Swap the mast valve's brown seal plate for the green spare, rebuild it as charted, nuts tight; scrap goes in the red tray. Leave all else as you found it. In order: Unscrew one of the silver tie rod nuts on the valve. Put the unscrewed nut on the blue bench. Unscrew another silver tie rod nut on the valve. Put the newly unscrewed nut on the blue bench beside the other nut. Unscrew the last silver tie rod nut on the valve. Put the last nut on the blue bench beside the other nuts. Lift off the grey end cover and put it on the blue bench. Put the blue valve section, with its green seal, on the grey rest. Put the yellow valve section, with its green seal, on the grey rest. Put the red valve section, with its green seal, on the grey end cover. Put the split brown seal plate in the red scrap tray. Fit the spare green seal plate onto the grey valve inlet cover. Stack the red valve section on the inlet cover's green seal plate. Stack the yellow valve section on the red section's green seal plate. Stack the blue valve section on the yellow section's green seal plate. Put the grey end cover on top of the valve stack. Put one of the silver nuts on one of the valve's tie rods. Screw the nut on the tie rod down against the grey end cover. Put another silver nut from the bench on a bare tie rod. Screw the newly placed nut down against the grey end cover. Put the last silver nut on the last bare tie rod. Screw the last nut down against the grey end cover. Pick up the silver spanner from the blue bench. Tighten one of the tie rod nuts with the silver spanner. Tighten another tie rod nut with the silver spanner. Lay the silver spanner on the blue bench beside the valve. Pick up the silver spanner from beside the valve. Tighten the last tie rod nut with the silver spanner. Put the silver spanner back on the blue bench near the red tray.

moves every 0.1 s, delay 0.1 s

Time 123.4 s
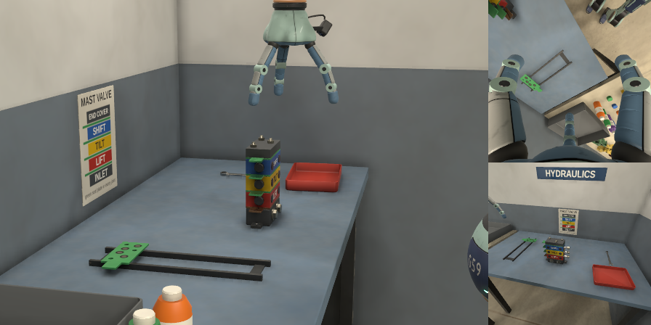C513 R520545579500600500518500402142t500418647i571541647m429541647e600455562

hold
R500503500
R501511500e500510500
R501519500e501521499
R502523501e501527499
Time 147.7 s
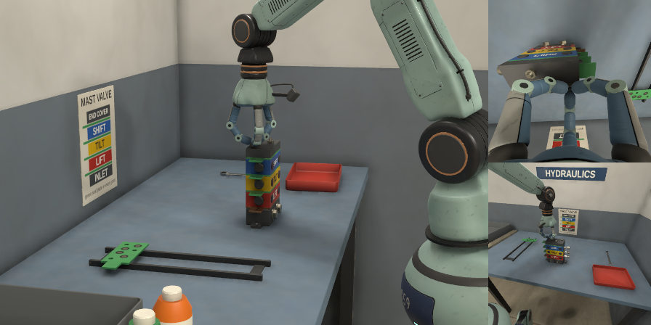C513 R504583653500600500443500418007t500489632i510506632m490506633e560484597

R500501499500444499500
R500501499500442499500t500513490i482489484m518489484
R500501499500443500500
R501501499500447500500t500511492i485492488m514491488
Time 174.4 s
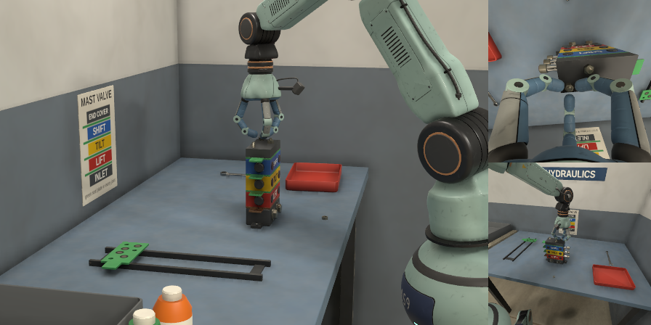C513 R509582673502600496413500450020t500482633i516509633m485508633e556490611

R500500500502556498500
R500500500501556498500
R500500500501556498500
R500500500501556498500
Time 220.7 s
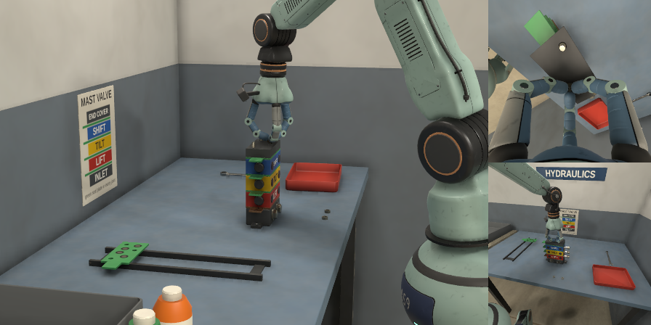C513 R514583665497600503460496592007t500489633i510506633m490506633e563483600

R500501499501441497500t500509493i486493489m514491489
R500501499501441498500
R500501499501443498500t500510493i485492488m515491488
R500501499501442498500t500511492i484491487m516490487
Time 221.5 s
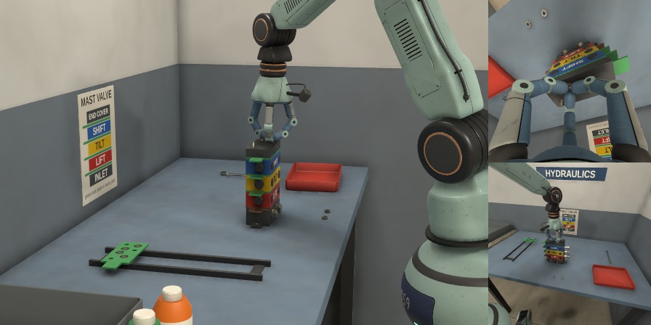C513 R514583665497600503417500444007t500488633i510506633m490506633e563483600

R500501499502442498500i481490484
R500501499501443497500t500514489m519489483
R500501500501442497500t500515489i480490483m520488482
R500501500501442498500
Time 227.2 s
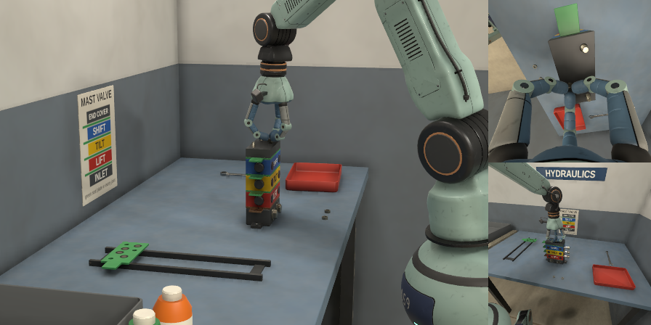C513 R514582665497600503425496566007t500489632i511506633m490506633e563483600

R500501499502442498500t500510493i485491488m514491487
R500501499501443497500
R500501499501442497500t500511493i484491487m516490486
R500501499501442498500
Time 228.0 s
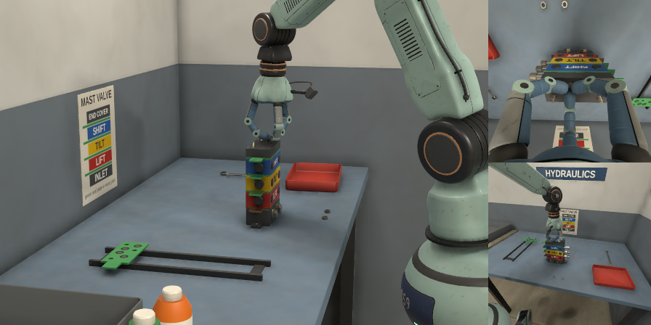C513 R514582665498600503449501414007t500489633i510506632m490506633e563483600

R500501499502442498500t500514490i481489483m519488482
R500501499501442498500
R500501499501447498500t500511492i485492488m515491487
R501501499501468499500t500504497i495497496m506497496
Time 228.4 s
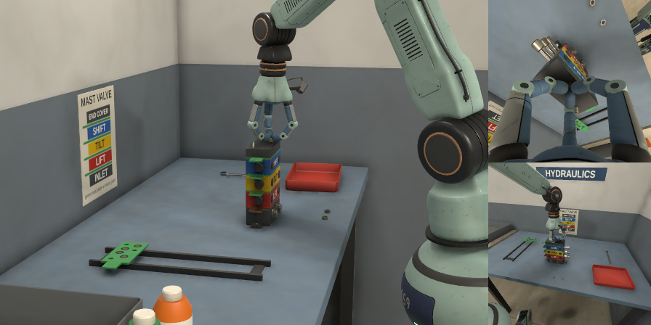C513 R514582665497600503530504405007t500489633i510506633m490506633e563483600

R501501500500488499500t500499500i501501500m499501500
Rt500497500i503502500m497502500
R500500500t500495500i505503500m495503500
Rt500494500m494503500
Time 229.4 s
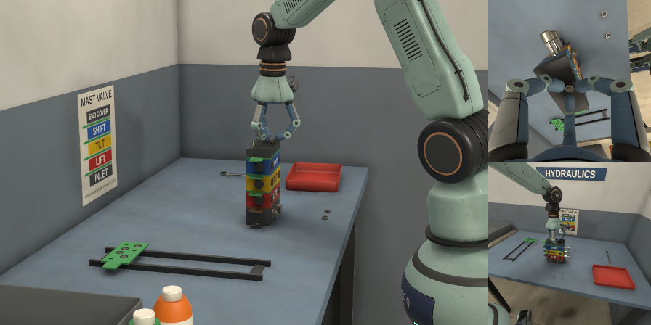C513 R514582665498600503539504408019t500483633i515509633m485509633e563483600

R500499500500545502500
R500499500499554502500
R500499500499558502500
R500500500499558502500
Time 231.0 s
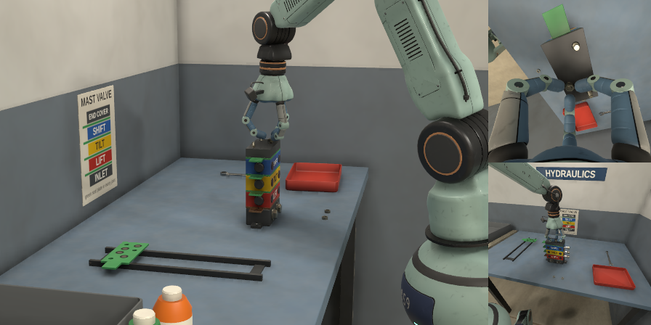C513 R514582665498600503475496597019t500483633i515509633m485509633e563483600

R500500500499557502500
R500500500499557502500
R500500500499556502500
R500501500499557502500
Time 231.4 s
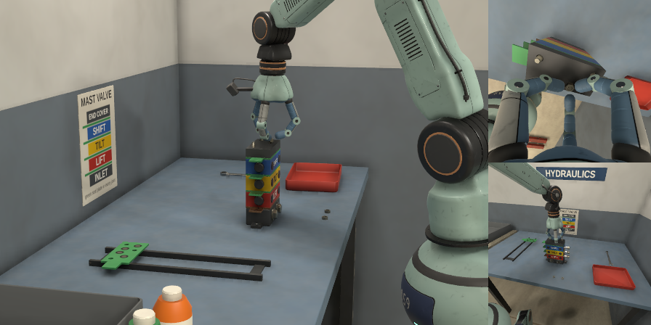C513 R514582665498600503559499581019t500483633i515509633m485509633e563483600

R500502500499556502500t500506500i496498500m504497500
R500502500499556502500
R500501500499553502500t500506500i496498500m505497500
R500501500500533501500t500505500i496497500m505497500
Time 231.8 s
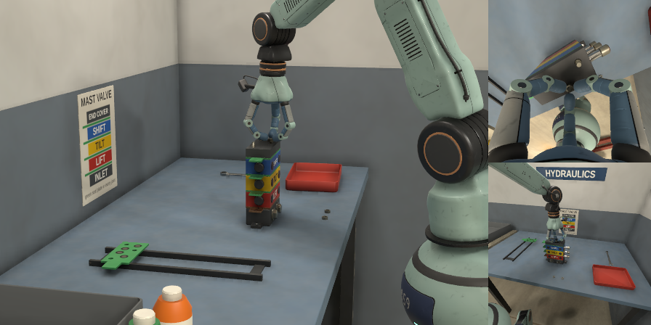C513 R514582665498600503600502509011t500488633i512507633m488507633e563483600

R500501500500512500500t500499500i496497500m505497500
R501501500i496497500m500500499
Rt500504497i495497496m505497496
R500501500500495500500
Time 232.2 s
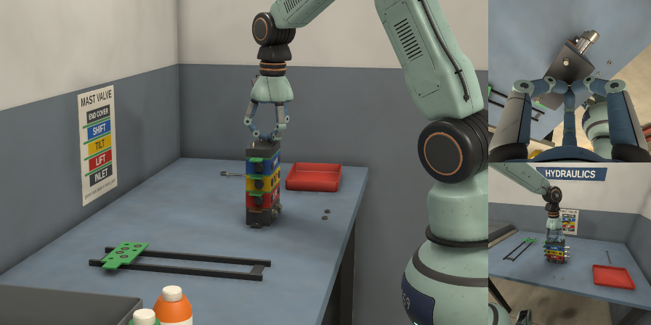C513 R514582665498600503599502489007t500487633i510505633m490505633e563483600

R499501499501476499500m506497496
R500501499501456498500t500506497i494497496
R500501500501447498500i493497495m507495495
R500501500501446498500t500506496i492496494
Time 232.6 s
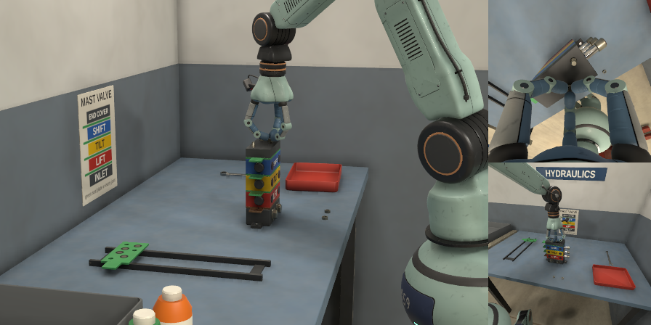C513 R514582665498600504594501533007t500489633i511506633m490506633e563483600

R500501500501445498500t500507496m508494494
R500501500501444498500i491495493m509494493
R500501500501445498500
R500501500501446498500t500508495i490494492m510493492
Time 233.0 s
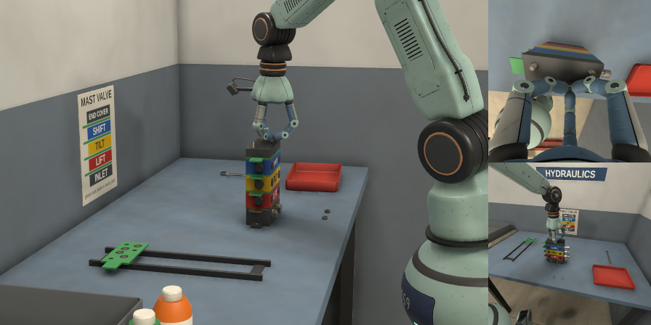C513 R514582665498600504541498591007t500489633i511506633m490506633e563483600

R500501500501445498500i489494491m511492491
R500501500501445498500t500509494i488493490
R500501500501445498500m512491490
R500501500501445498500t500510493i487492489m513491489
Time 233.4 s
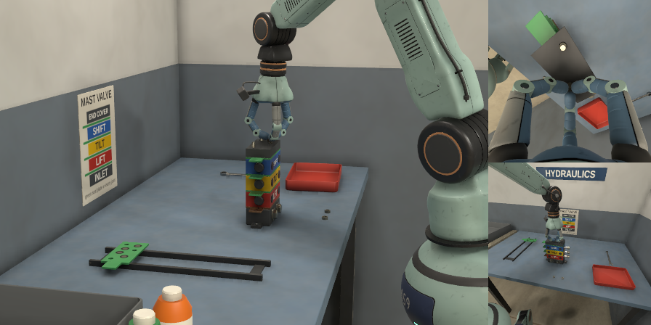C513 R514582665498600503461496592007t500489633i511506633m490506633e563483600

R500501500501444498500
R500501500501445498500t500511493i486492488m514490488
R500501499501446498500t500511492i485491487m515490487
R500501499502446498500
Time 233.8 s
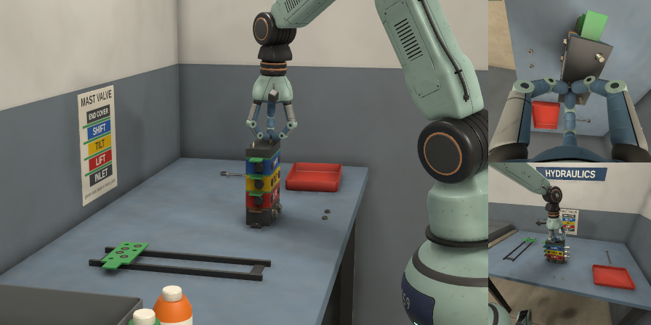C513 R514582665497600503405497532007t500489633i510506633m490506633e563483600

R500501499502445498500t500512491i484491486m516489485
R500501499501445498500
R500501499501446497500t500513490i483490485m518489484
R500501499501445498500
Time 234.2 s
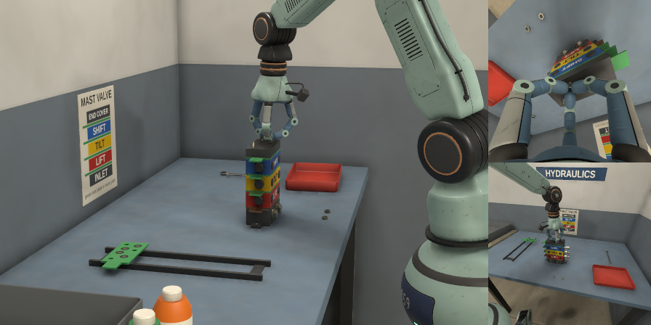C513 R514582665497600503412499453007t500489633i510506633m490506633e563483600

R500501499501445498500t500515489i482490484m519488483
R500501499501444498500
R500501499501445498500
R500501499501449498500
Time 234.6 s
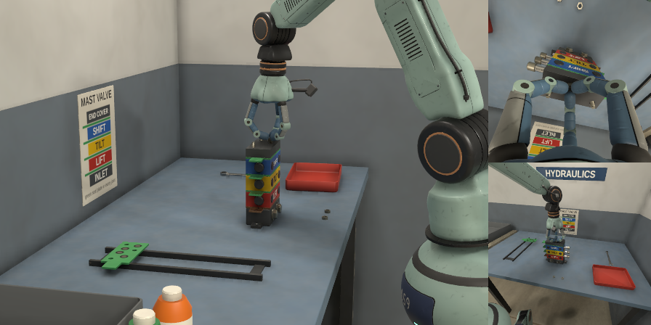C513 R514582665498600503476502403007t500489633i510506633m490506633e563483600

R500499499501469499500
R500497499501488500500
R500494499
R500490500t500515488i481490483m519488481
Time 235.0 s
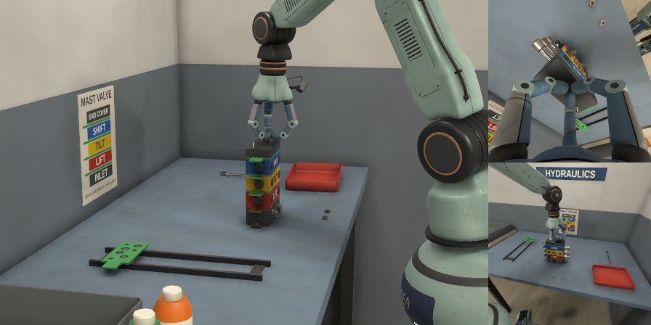C513 R514581665497600504514504401007t500489633i510506633m490506633e564483599

R500486500
R500485500
R501490500
hold
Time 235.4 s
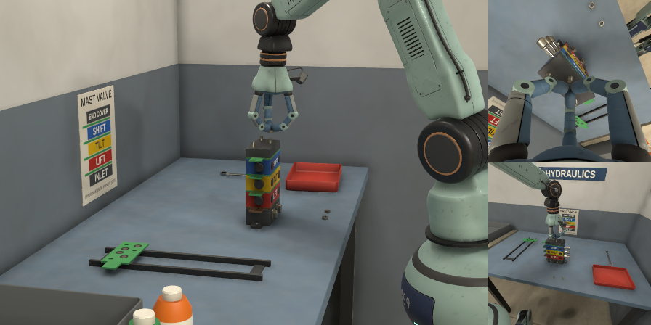C513 R514575664497600504514504401007t500489633i510506633m490506633e565482598

hold
hold
R504500503499507499500
R510500507499517499500
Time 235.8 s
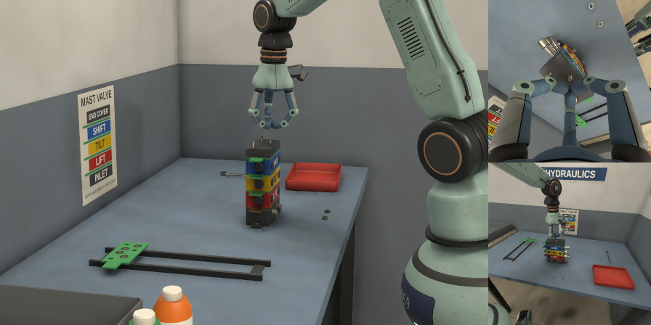C513 R515575665498600503510503401007t500489633i510506633m490506633e565482598

R518500512500528500500
R525500515500537500500
R530500518499545500500
R533501520499551500500
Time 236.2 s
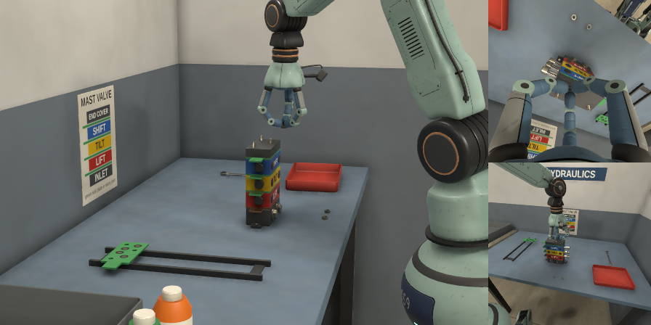C513 R525575672500600503456502410007t500489633i510506633m490506633e567482600

R534501521500553500500
R534501521500554499500
R532507519499553500500
R529517517500553500500
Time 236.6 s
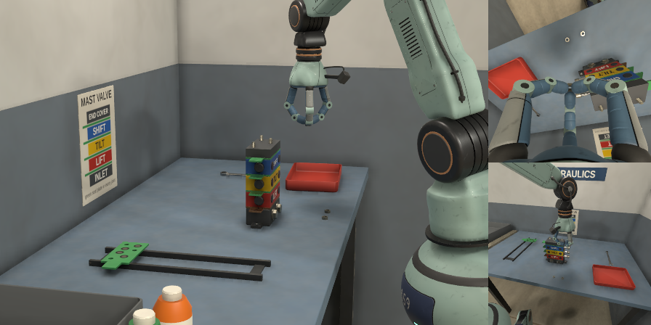C513 R540576681501600501405501470007t500489633i510506633m490506633e570482605

R523534514500551500500
R516549511500547500500
R512556507500543501500
R510556506501540501500i482490484
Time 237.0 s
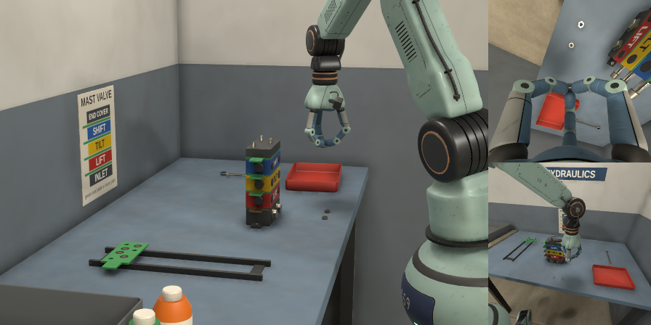C513 R548596686501600499409501542007t500489633i510506633m490506633e568487616

R509552505501538500500
R508548505501534500500
R506540503501527500500
R505530502500518501500
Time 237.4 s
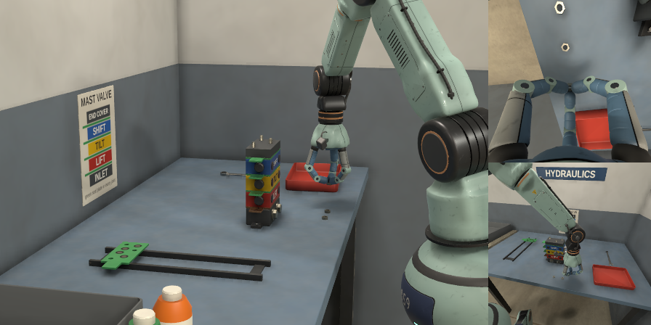C513 R551617688501600500442501581007t500489633i510506633m490506633e565495628

R503522501500509501500
R501518500501504500500
R500515500
R500513500t500512491i486492489m515490486
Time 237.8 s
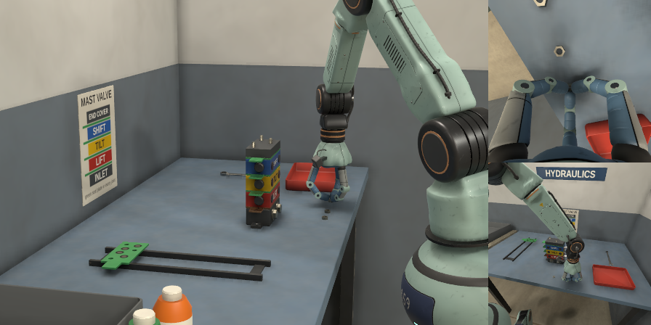C513 R552626689500600500449500586007t500489633i510506633m490506633e563498632

R500508500t500504497i495497497m506496496
Rt500499500i501500500m499500500
Rt500497500i503502500m497502500
Rt500494500i505503500m495503500
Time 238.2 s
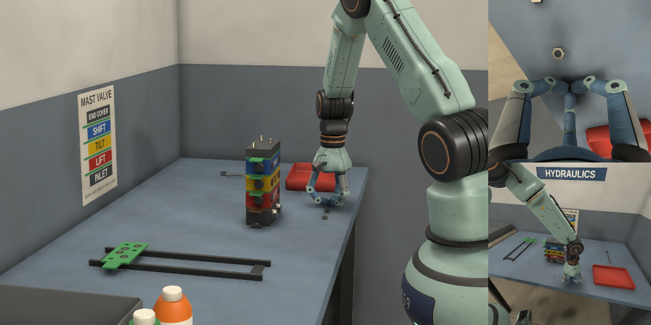C513 R552628689500600500449500586009t500488633i511506633m490507633e563499633

Rt500493500i506504500m494503500
Rt500496500i503502500m496502500
Rt500499500m499500500
Ri499500500
hold
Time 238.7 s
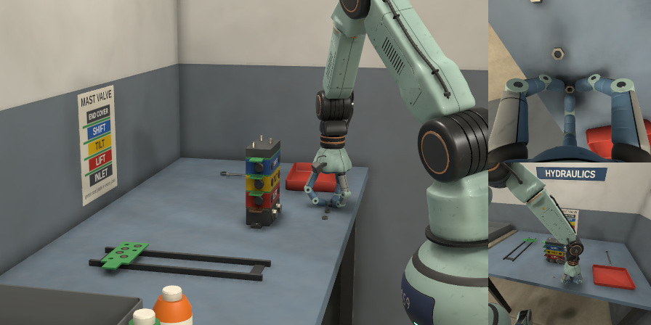C513 R552628689500600500449500586019t500482633i515509633m485509633e563499633

hold
R500492500
R499481500
R499468499500498500500
R497458498499496500500t500494500i505503500m495503500
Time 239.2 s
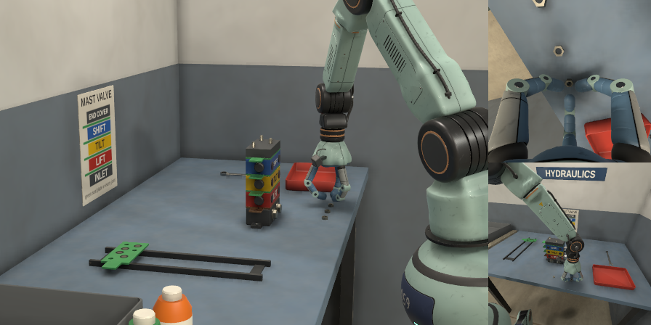C513 R552620689500600500448500585019t500482633i515509633m485509633e565495629

R493450497499493500500t500485501i515509504m484509504
R490446495500489500500t500482508i525514514m475514514
R488445494500486500500t500466513i531517513m469518513
R486445493499485500500t500471511i524513508m477513508
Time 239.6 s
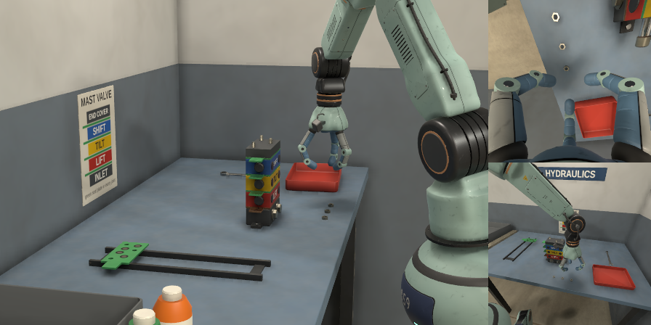C513 R548597686500600500435500576071t500460642i539523645m461523645e568487616

R480447490499484500500i514508502m486508502
R472453486500483500500i506504500m494504500
R462467481500481500500
R454479477499480500500t500498499
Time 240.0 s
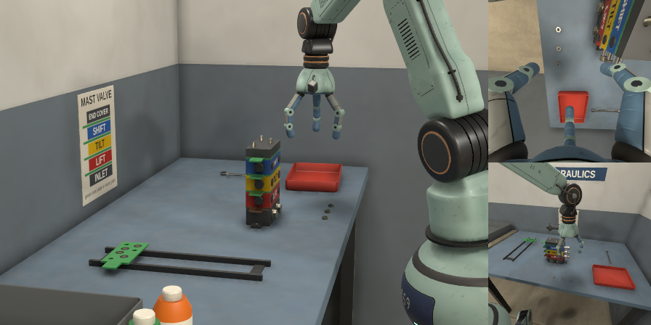C513 R536577680500600500417500556105t500440647i553530647m447531647e569483606

R451491475499482500500
R450498474500483500500
R453500475500484500500
R460501479499486501500
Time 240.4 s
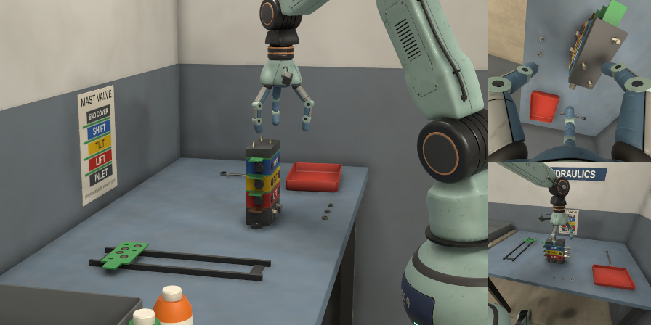C513 R515574668501600500405501533106t500439646i553531647m447531647e563484602

R472501486499490501500
R483500491500494501500
R492500496
hold
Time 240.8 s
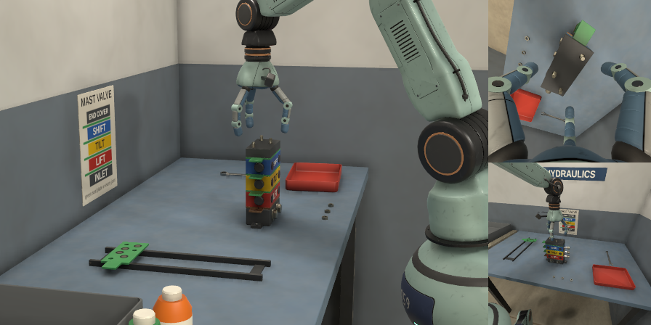C513 R506574663500600500403500522106t500439646i553531647m447531647e561485601

R500500500499500500500
hold
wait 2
Rt500497501i503502500m497501500
Rt500490502i509505501m491505501
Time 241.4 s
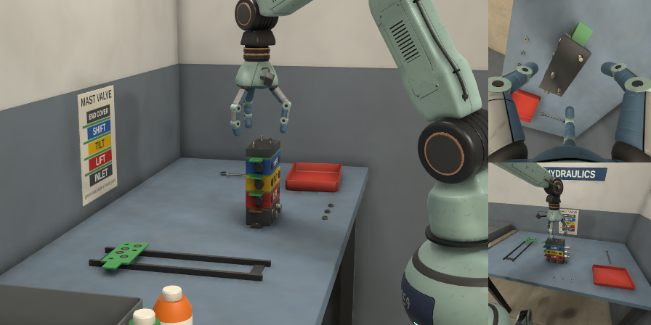C513 R506574663500600499403500522108t500438647i553531647m447531647e560485602

Rt500485501i514508500m486508500
Rt500486500i514508499m486508499
Ri509505499m491505499
Rt500493499
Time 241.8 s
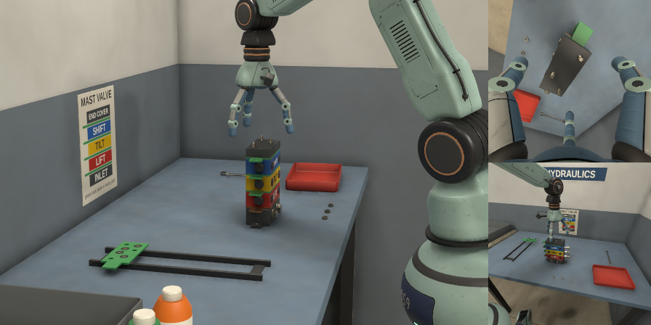C513 R506574663500600499403500522142t500421647i570540646m431540647e560485602

Rt500496499
Rt500499499
R500501500t500506500i494497500m505497500
R500507500t500513500i489494500m510494500
